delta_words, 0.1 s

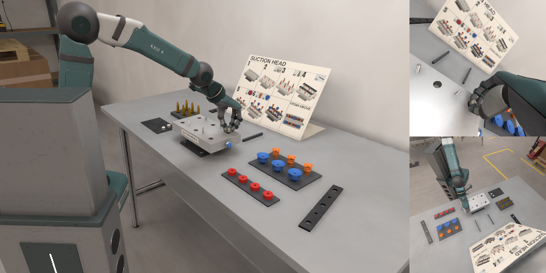R 82 416 949, 0 100 0, 90 0 44, 7, tips 15 36 124, 24 58 125, 6 58 125. Base. Camera 511, 0 43 90, 100 1 0

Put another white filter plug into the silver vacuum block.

R down 4 close 7t501509497i499495498m500496498 B500500500
